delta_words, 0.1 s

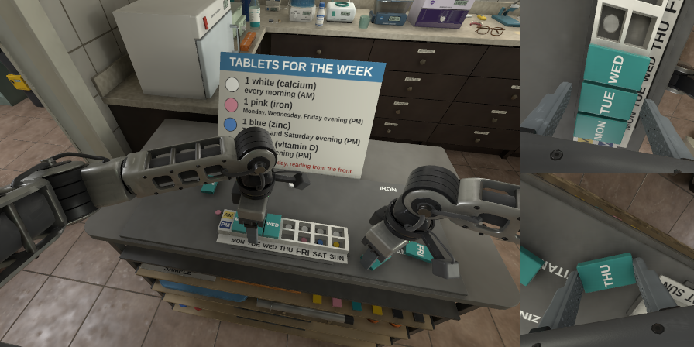R 243 477 214, 0 100 0, -86 0 -50, 55. L -8 462 284, 0 100 0, -18 0 -98, 76. Base. Camera 507, 0 73 68, 100 0 0

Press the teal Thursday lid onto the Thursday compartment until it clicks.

R up 6 tipaway 0 close 10 L up 7 away 1 tipaway 0 B500500500
